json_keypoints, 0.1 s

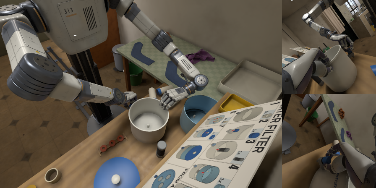R 377 32 81, 24 14 -96, -50 86 0, 23, tips 15 28 124, 24 66 125, 6 66 126, -10 42 56, -22 42 51. L 525 139 138, -19 -53 -82, 30 77 -57, 1, tips 16 -38 124, 20 -56 126, 4 -52 125, -12 -52 122, -28 -58 110. Base. Camera 803 -268 781, -49 44 -75, 68 73 -2
{"right": {"points": [348.4, 15.0, 196.5, 388.0, 13.5, 81.2, 366.4, 50.5, 81.2], "thumb": [15.1, 28.3, 124.5], "index": [24.0, 65.8, 125.4], "middle": [6.3, 66.3, 125.6], "ring": [-9.9, 42.2, 56.1], "little": [-21.9, 42.0, 51.0]}, "left": {"points": [547.8, 202.8, 237.1, 527.7, 146.8, 132.4, 521.5, 130.9, 144.2], "thumb": [15.6, -38.0, 124.4], "index": [20.0, -55.8, 125.7], "middle": [3.8, -51.7, 124.8], "ring": [-12.3, -52.4, 121.7], "little": [-28.1, -58.3, 109.7]}, "base": [0.0, 0.0, 0.000]}

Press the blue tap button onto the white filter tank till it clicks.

{"right": {"points": [348.2, 16.0, 195.5, 383.9, 20.9, 80.2, 369.9, 45.0, 80.2], "thumb": [18.1, 46.3, 119.5], "index": [22.0, 56.8, 123.4], "middle": [6.3, 57.3, 122.6], "ring": [-10.7, 43.0, 55.3], "little": [-21.4, 41.1, 51.6]}, "left": {"points": [548.4, 203.7, 234.8, 527.3, 146.9, 130.7, 521.4, 131.6, 142.2], "thumb": [15.6, -61.0, 114.4], "index": [20.0, -39.7, 118.7], "middle": [3.8, -50.7, 123.8], "ring": [-11.8, -49.6, 120.3], "little": [-28.0, -54.6, 108.8]}}
